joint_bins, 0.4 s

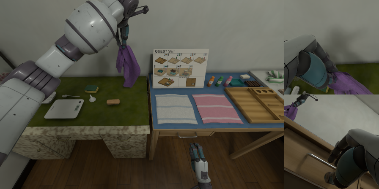R joints 6 45 -38 96 -120 -72 148, 465 -312 656, 97 1 -24, 24 0 97, 26, tips 21 35 153, 30 81 154, 5 81 154. L joints 103 23 -55 85 30 -107 68, 896 113 1120, 4 3 -100, -86 -51 -5, 0, tips 18 -45 153, 30 -62 155, 6 -65 156. Torso joints 437. Base. Head 0 46. Camera 217 0 1393, 70 0 -72, 0 -100 0

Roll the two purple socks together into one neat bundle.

128 128 128 128 128 128 128 56 128 128 128 128 128 128 128 128 128 129 126 128 121 126 129 129 0 128 128 128 128 128 128 128 128 128 128 128 128 128 128 128
